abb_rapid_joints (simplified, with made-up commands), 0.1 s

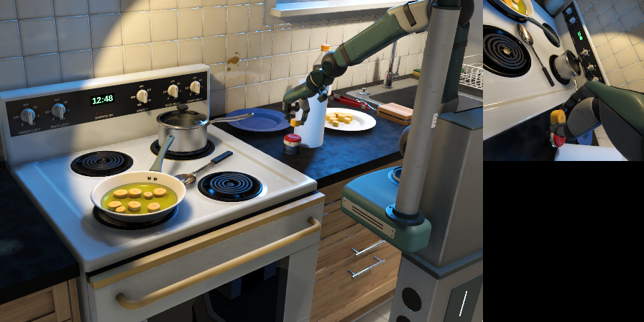R joints -14 -7 135 12 -26, 466 98 171, 15 -24 -96, 83 56 -1, 14, tips 16 27 125, 15 68 126, 7 45 64. Torso joints 657. Base. Camera -722 1067 725, 76 -49 -42, -53 -85 4
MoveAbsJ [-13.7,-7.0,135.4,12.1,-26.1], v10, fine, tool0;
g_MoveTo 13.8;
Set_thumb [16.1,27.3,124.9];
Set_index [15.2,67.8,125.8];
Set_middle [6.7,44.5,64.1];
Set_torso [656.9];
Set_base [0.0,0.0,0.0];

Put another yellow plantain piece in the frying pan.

MoveAbsJ [-22.0,-5.6,134.1,11.9,-25.5], v400, fine, tool0;
g_MoveTo 0.0;
Set_thumb [16.8,34.6,123.5];
Set_index [16.1,60.2,124.3];
Set_middle [6.7,44.5,64.0];
Set_base [-0.1,0.0,0.0];
